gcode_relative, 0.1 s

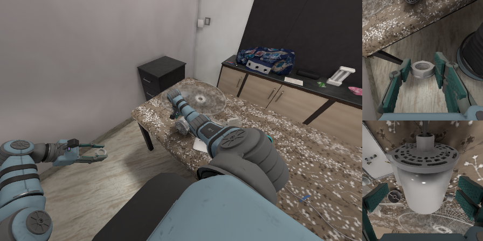R 410 -499 92, -15 -26 -95, 99 -1 -15, 120. L 519 -22 201, -11 -63 -77, -87 43 -23, 45. Camera 72 -61 702, 43 -51 -74, -76 -65 0

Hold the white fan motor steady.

T1 G91 G1 X-1.2 Y-2.2 Z-7.3 A0.7 B0.1 C-0.1 S119.7
T2 G91 G1 X0.0 Y0.0 Z0.0 A0.0 B0.0 C0.0 S36.5
